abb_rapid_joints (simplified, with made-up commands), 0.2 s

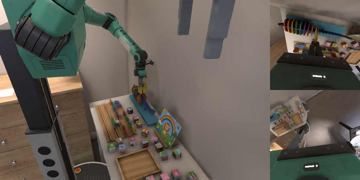R joints 141 -11 103 98 41 84 102, 420 -550 800, 0 0 -100, 0 -100 0, 110. L joints 54 61 -94 107 60 -63 69, 447 334 218, -1 0 -100, 25 -97 0, 5. Torso joints 920. Base. Camera 292 -847 889, 8 85 -52, 99 -11 -2
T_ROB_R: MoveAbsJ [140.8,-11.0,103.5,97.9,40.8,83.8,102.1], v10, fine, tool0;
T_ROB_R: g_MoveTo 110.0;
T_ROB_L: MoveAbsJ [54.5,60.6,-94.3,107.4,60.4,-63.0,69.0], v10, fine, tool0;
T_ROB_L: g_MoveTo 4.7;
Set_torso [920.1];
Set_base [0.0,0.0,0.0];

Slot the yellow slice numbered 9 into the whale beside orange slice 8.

T_ROB_L: MoveAbsJ [53.8,60.1,-94.4,106.4,59.8,-62.2,68.8], v50, fine, tool0;
T_ROB_L: g_MoveTo 0.0;
Set_base [0.1,-0.1,0.0];
